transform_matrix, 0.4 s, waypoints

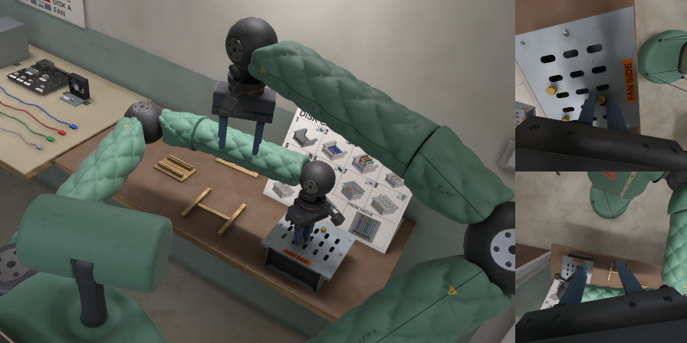R 430 -4 482, 0 0 -100, -47 88 0, 54. L 667 -93 96, 0 0 -100, -93 37 0, 20. Base. Camera -243 -410 1034, 70 37 -61, 55 -82 13
right matrix: -0.882 -0.471 -0.001 0.430 -0.471 0.882 -0.004 -0.004 0.003 -0.003 -1.000 0.482; gripper: 0.054
left matrix: -0.370 -0.929 0.001 0.667 -0.929 0.370 0.000 -0.093 -0.001 -0.001 -1.000 0.096; gripper: 0.020
base: 0.000 0.000 0.000

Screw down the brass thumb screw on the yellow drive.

right matrix: -0.882 -0.471 -0.001 0.430 -0.471 0.882 -0.003 -0.004 0.002 -0.002 -1.000 0.482
left matrix: -0.370 -0.929 0.000 0.667 -0.929 0.370 0.001 -0.093 -0.001 0.000 -1.000 0.096; gripper: 0.000
